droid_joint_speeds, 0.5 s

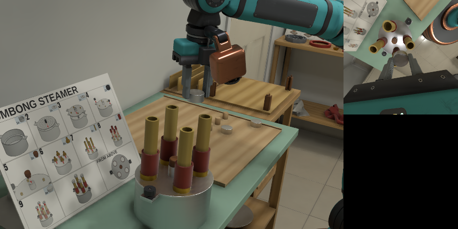R joints -55 6 73 0 101 -88, 425 528 1145, 0 -1 -100, -60 -80 1, 39. Camera -23 1442 1514, 45 -81 -39, -86 -51 7

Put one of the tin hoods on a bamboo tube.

[-0.09, 0.07, 0.00, 0.00, -0.08, 0.09, 0.74]
